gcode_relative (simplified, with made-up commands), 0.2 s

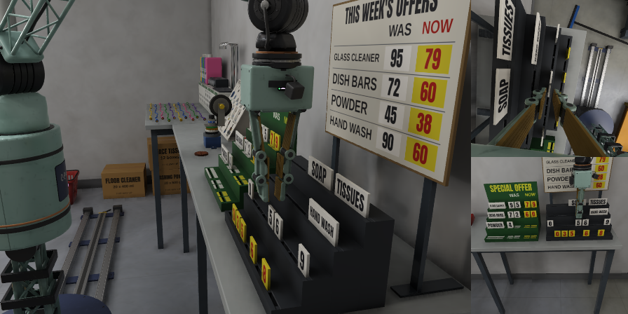R 660 -601 983, -1 1 -100, -100 1 1, 20. Camera 430 -1290 1245, 21 94 -26, 98 -22 0

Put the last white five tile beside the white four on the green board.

G91 G1 X0.3 Y-1.2 Z-6.0
